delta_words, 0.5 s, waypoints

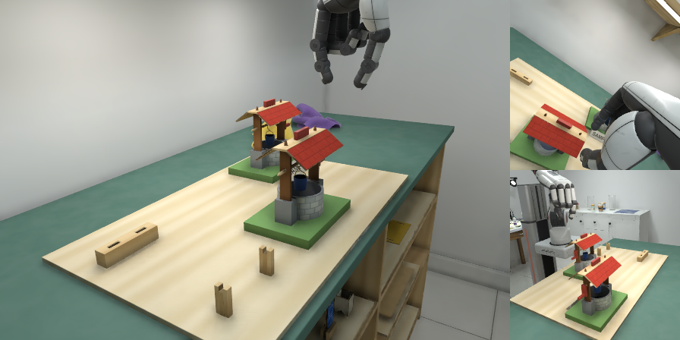R 149 84 695, -5 100 5, -79 -7 61, 22, tips 21 36 177, 22 97 178, 9 61 105, -14 57 94, -30 55 84. Base. Camera 361, -1 34 94, 100 2 0

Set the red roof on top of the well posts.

done
